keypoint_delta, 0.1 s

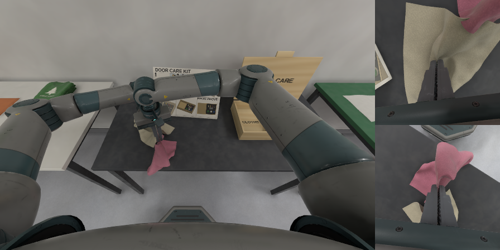R -130 522 329, 0 100 -3, -93 -1 -37, 2. L -213 633 488, -1 100 2, -21 2 -98, 2. Base. Head 0 52. Camera 682, 0 79 61, 100 0 0

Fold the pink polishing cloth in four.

R545484513496500507507500505 L527497486504500502497501493 B500500500
